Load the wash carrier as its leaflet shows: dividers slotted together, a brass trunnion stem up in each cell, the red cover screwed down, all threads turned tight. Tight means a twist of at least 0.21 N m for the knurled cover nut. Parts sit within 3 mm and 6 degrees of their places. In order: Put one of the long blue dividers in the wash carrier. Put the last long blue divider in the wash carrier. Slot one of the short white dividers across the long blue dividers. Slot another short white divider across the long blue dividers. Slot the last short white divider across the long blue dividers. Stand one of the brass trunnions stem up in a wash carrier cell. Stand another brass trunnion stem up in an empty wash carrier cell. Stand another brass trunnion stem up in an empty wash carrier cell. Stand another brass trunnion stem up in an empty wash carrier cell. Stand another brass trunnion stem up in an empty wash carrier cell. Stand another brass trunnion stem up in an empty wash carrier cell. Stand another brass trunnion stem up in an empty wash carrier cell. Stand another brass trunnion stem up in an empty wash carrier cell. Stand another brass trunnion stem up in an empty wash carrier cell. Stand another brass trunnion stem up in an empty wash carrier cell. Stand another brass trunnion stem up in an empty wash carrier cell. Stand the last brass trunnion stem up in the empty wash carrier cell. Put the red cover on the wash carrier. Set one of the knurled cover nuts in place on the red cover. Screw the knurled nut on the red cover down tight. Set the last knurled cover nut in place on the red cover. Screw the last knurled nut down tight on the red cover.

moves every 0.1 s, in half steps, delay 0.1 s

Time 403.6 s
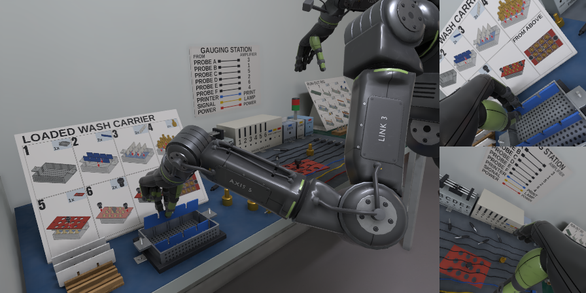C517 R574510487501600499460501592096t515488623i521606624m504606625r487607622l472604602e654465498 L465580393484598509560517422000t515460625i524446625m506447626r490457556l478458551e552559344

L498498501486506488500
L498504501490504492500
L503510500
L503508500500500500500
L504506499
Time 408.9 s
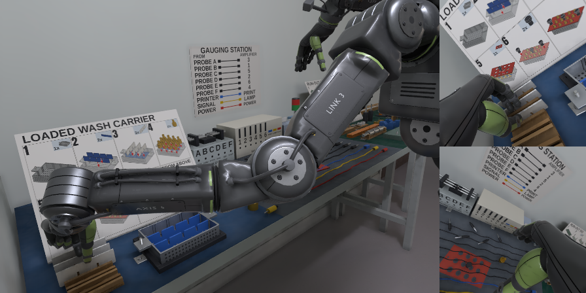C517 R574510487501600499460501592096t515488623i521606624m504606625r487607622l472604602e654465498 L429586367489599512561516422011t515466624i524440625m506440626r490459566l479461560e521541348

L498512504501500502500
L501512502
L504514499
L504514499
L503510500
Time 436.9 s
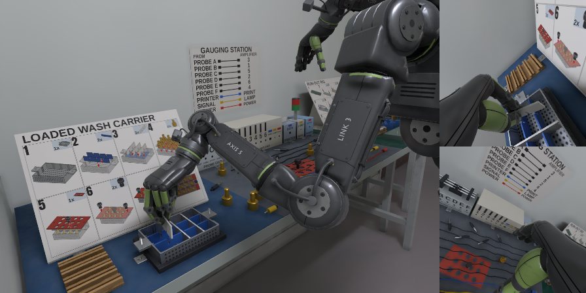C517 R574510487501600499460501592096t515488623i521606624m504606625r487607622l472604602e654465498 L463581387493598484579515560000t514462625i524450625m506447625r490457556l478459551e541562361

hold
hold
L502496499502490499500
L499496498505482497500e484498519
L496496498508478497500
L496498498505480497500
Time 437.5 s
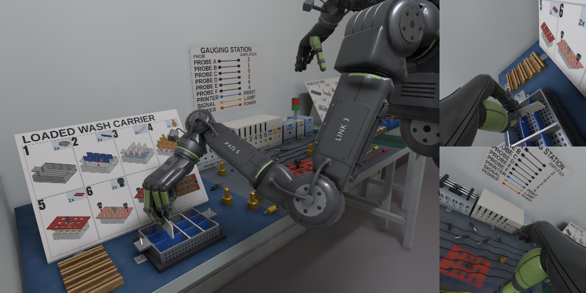C517 R574510487501600499460501592096t515488623i521606624m504606625r487607622l472604602e654465498 L463581387496599486574512567000t514462625i524450625m506447625r490457556l478459551e538562364

L500502500502488499500
L502504499
L503506498
L503506498t505483494i499502499
L502506499
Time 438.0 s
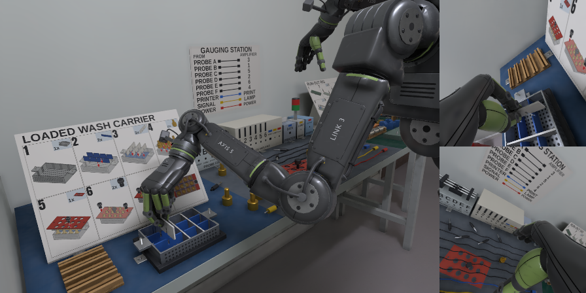C517 R574510487501600499460501592096t515488623i521606624m504606625r487607622l472604602e654465498 L462582387498599487568511572000t514462625i524450625m506447625r490457556l478459551e538562366

L501508502
hold
L500500503503500500500
L500500500505500504500
L503502498509500506500
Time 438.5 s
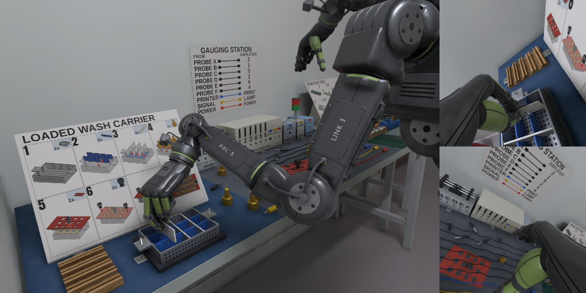C517 R574510487501600499460501592096t515488623i521606624m504606625r487607622l472604602e654465498 L462584387498599488568510573000t514462625i523450625m506447625r490457556l478459551e539563366

L505502497510500508500
L505502497507500507500
L503502498
L503502498
hold
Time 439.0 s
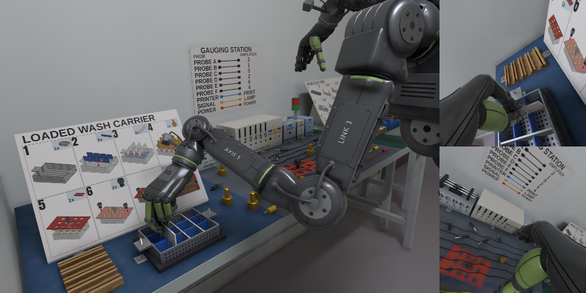C517 R574510487501600499460501592096t515488623i521606624m504606625r487607622l472604602e653465498 L462585387493600494568509573000t515462625i523450625m506447625r490457556l478459551e543564365

hold
hold
L502502499503502500500
L503506498506504501500
L504510499
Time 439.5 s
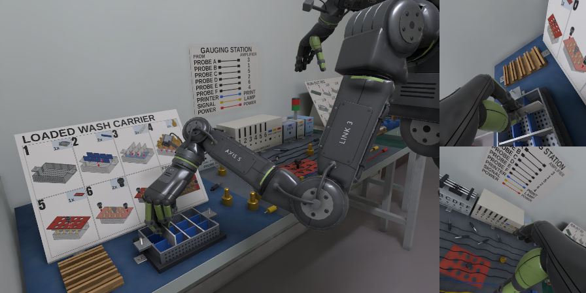C517 R574510487501600499460501592096t515488623i521606624m504606625r487607622l472604602e653465498 L462586387493600495569508572000t515462625i523450626m506447625r490457556l478459551e543564365

L503512500
L502514499
L502514499
L503512500
L503508500
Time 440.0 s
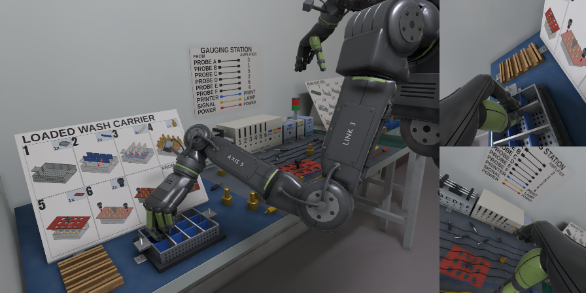C517 R574510487501600499460501592096t515488623i521606624m504606625r487607622l472604602e653465498 L463591387493600496569508572000t515462625i523450626m506447625r490457556l478459551e545565364

L502504499
hold
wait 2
Lt502491498i500501500m500503499
Lt500501500i500499500m500501500
Lt500502500i500498501m500498500
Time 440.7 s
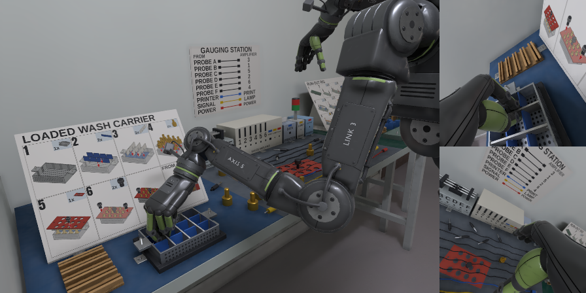C517 R574510487501600499460501592096t515488623i521606624m504606625r487607622l472604602e654465498 L463592387493600496569507572000t515462625i524449626m506447625r490457556l478459551e546565364

L503492500t500504499i500494501m500496499
L503474500500504500500t501509499i499486500m500489499r500501502l500501501
L505456504500508500500t501517499i501474499m500482500r501503503l501503503e486490488
L520446518500518500500t500512500i500481498m500486501r500502506l501502505
L535446536500530500500i501490499r500501504l501501503
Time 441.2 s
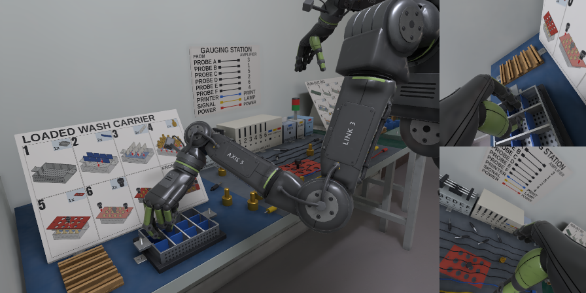C517 R574510487501600499460501592096t515488623i521606624m504606625r487607622l472604602e654465498 L463585388493600497572508569028t515475624i523432626m506433625r490459558l478461553e544564362

L548460554500536500500i500501500r500500503l500500502
L558480565499536498500i500502500r500500502l500499503
L560492568499536498500r500500502e515504494
L560496568500538500500r500500502l500499503e513504494
L560498568500538500500r500500502l500500502e510504498
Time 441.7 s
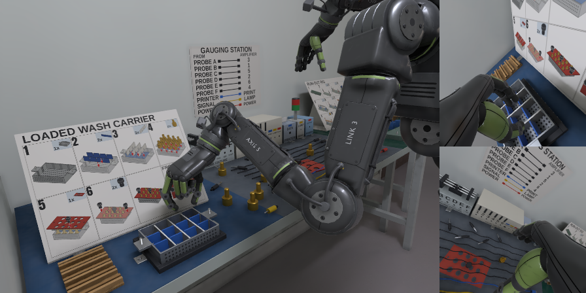C517 R574510487501600499460501592096t515488623i521606624m504606625r487607622l472604602e653465498 L477579405492600498591508541035t515478624i523429625m506428626r490459563l478460558e548565360

L561498569500536497500r500500502e508504501
L560496568500536497500r500500502
L561498569500538500500l501501500
L560498568500536500500
L557498563502534499500
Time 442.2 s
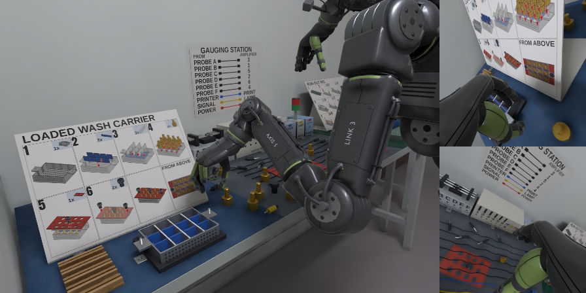C517 R574510487501600499460501592096t515488623i521606624m504606625r487607622l472604602e653465498 L491579422492600499599508510035t515478624i523429625m506428626r490460565l478461559e549566361

L543506548502528499500
L530512533499518498500e497500502
L516508516500508500500e496500501
hold
hold
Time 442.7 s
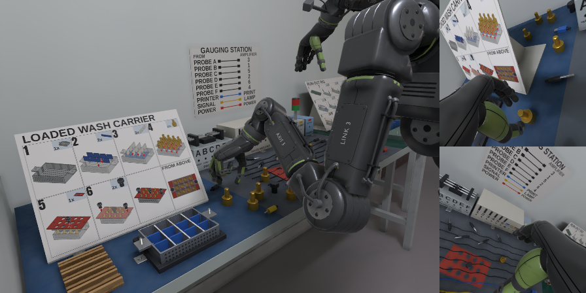C517 R574511487501600499460501592096t515488623i521606624m504606625r487607622l472604602e653465498 L501581434492600501599508488035t515478624i523429625m506428626r490460566l479461559e549566363

hold
hold
L500514500499502498500t500495500i500505500m500505500
L499530498
L499534498t500495500m500505500
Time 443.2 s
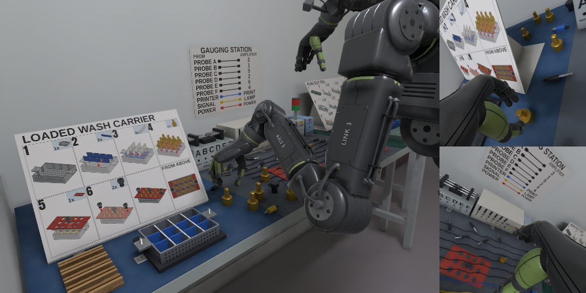C517 R574510487501600499460501592096t515488623i521606624m504606625r487607622l472604602e653465498 L501585434494600500599506487028t515475624i523432625m506432626r490460566l479461559e550566362

L502528499t500496499m500502499
L502514499t501488497i500505499m500506498r500500498l500499498
L502502499t500497499i500502499m500502499r499500500l500499500
Lt501493499i500504499m500504499r500500498l500500499
Lt500506502i500498501m500497501r500500502l500500501
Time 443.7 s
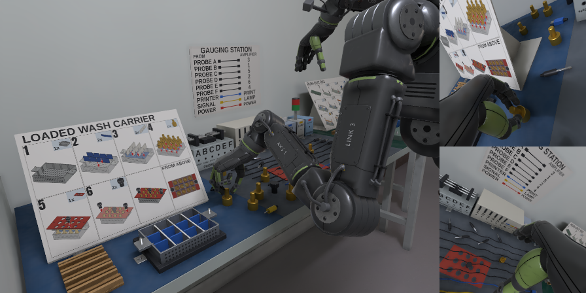C517 R574510487501600499460501592096t515488623i521606624m504606625r487607622l472604602e653465498 L501589434493600500599507487017t516468624i523436625m506436625r490460565l479461559e552567361

Lt500501501i500502501m500503501r500500501
Lt499500501
Lt500497500i500505500
Lt500496500i500505500m501500500
Lt500496500i500505500m500499500
hold
Lt500499499i500501499m500503499
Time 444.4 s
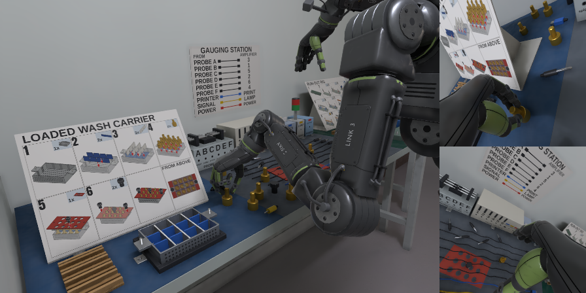C517 R574510487501600499460501592096t515488623i521606624m504606625r487607622l472604602e653465498 L500589434493600500599507487010t515464624i524442626m506438626r490460566l478461559e552567361

Lt500495498i499503498m500505498r500500498l501500499
L503494498t501494498m500506498r500500497l501500497
L503476498t501492497i499503499
L499454498t501492497i500503499r500500497
L487434492t500490497i500504499m499505498r500500497l500500498
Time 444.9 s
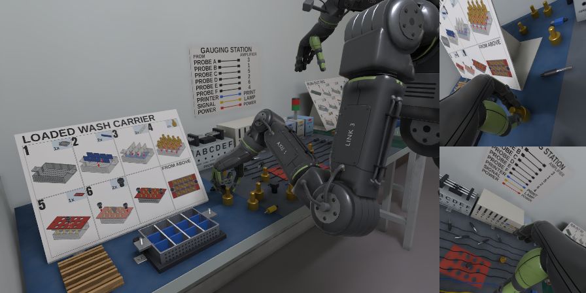C517 R574510487501600499460501592096t515488623i521606624m504606625r487607622l472604602e653465498 L501586434493600500599507487006t516463623i523443624m506440625r490460563l479460557e551567362

L472426481t500490497m499506498l500500498
L449442465t500489496i499505498m500507497r500500497l500499498e457480491
L431464451r500499497l501499498
L431482434t500488495i499506498m500509496l500499498
L444492420r500499498l500499498
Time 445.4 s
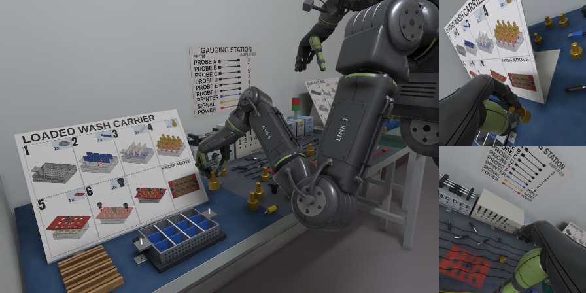C517 R574510487501600499460501592096t515488623i521606624m504606625r487607622l472604602e653465498 L487572425494600501599506487005t516462623i524444624m506440625r490460559l479459553e542562358

L474496408t500488496r500499498l500499498
L507496402
L528500407
L531506419r500499499
L524518444e560486453
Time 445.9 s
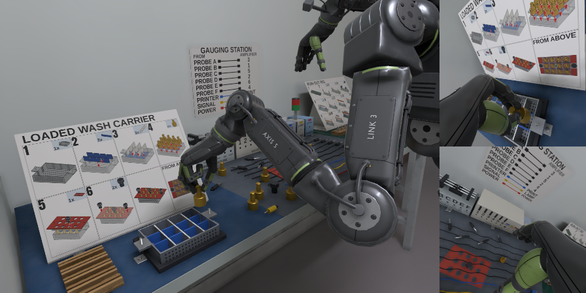C517 R574510487501600499460501592096t515488623i521606624m504606625r487607622l472604602e654465498 L486573400494600501599506487004t516462623i524445624m506440625r490459557l478458551e558558340

L516528467
L507520485
hold
hold
hold
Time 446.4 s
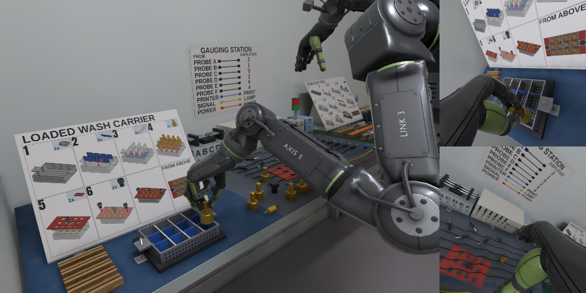C517 R574510487501600499460501592096t515488623i521606624m504606625r487607622l472604602e653465498 L488577394494600501599506487004t516462623i524445624m506440625r490458556l478458551e564557336

hold
hold
L504502502498500504500
L504508502496500508500
L506514501497500507500
L504520499t499487495i499504499m500510496r499499500
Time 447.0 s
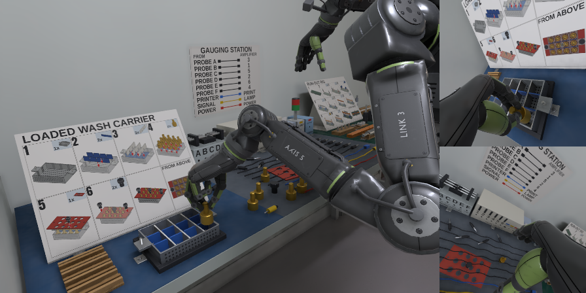C517 R574510487501600499460501592096t515488623i521606624m504606625r487607622l472604602e653465498 L488579394490600499599510487004t516462623i524445624m506440625r490458556l478458551e566557336

L503524500
L502526499
L502526499
L504524499
L503512500
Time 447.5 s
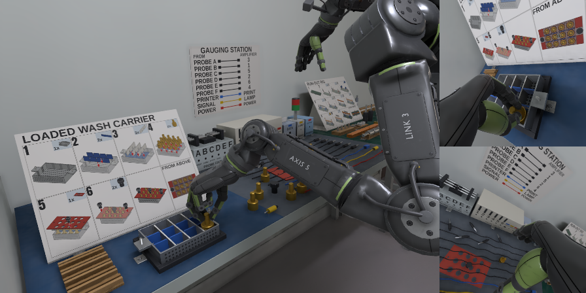C517 R574510487501600499460501592096t515488623i521606624m504606625r487607622l472604602e653465498 L488587395490599499599510487004t516462623i524445625m507440626r490457556l478458551e570558337

hold
hold
hold
L502498499t500494498i499502500m499505498
L502498499500498500500t499500500i500501500m500501500
Lt500502500i500498500m500498500
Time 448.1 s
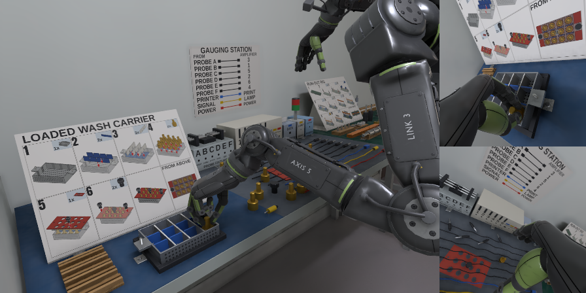C517 R574510487501600499460501592096t515488623i521606624m504606625r487607622l472604602e653465498 L488588395490599499599510487005t516462623i524445625m506440626r490457556l478458551e570558338

L503494500500500500500t500504500i500495500m501496500
L503480500t500511500i500487500m500489499r500501502l500501501
L503462505t500516500i500484500m500487499r500502504l500502504
L505458528500498500500t500511501i500488501m500492500r500501503l500501503
L506464557500496500500i500495500m500498500r500501506l501501505e452520543
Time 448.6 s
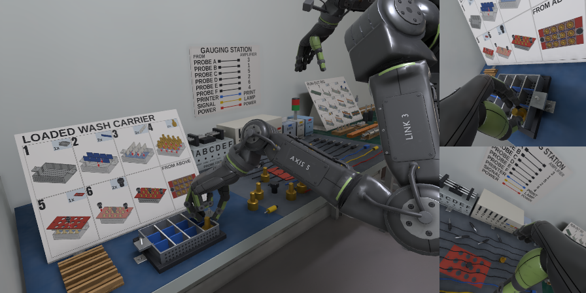C517 R574510487501600499460501592096t515488623i521606624m504606625r487607622l472604602e653465498 L489583396490599499599510488031t515475624i524431625m507428625r490459559l478460554e567559339

L510478581502494499500i500499500l501501504e449528563
L517490591500492497500r500501505l501501504e457532577
L534496586500494497500r500500502e474530577
L551496576502494499500r500500502l500500502e494526568
L572496554502494499500l500500501e519520548
